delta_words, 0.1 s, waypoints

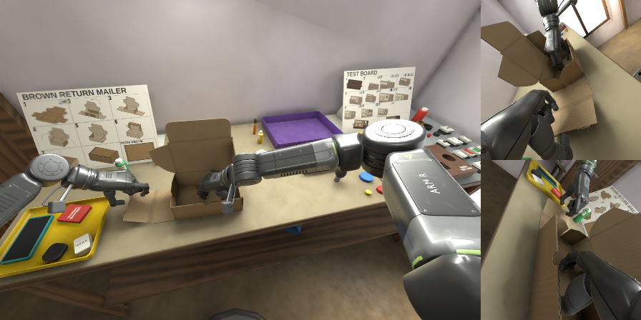R -77 524 365, 2 99 16, -95 -3 30, 49, tips 14 19 123, 23 83 125, 6 83 125, -10 40 65, -21 39 58. L -336 508 342, 8 99 8, -90 10 -42, 30, tips 16 -16 107, 16 -79 108, 6 -44 74, -10 -40 66, -21 -39 60. Base. Camera 542, 1 69 73, 100 -2 0

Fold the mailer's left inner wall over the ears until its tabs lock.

R right 6 down 16 tipnear 1 tipright 2 open 8t501491501i501500500m500499500r500500500l501500499 L right 3 down 18 tipaway 0 open 1t500500500i500500500m500500500r500500500l500500500 B500500500
